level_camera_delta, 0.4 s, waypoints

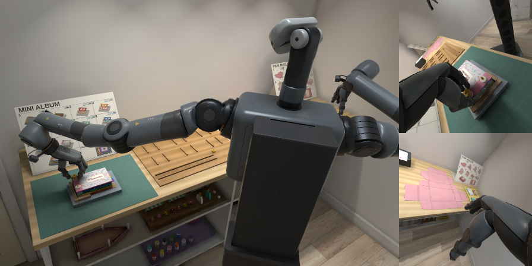R 653 509 1123, 0 100 0, 22 0 98, 96, tips 17 -13 122, 29 106 123, 6 107 125, -18 107 121. L -448 762 863, 0 100 1, -95 1 -31, 23, tips 18 -26 123, 25 -65 125, 6 -66 125, -14 -43 57. Base. Camera 847, 4 52 85, 100 -7 0

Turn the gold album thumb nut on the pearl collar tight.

R500500500 L501501502500454500501t499500500i500499500m500500500r500502508 B500500500
